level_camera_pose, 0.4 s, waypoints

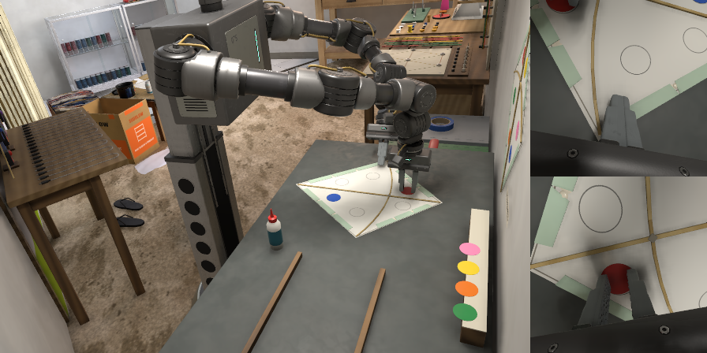R 326 699 1032, -1 100 0, -90 -1 43, 22. L 289 697 1196, -24 82 -52, -91 0 41, 0. Base. Camera 713, -7 50 86, 99 14 0
R582675508499600500410499543022 L572674549476582448409500541000 B500500500

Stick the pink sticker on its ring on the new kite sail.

R582671507500600500410500543022 L572675549476582448409500542000
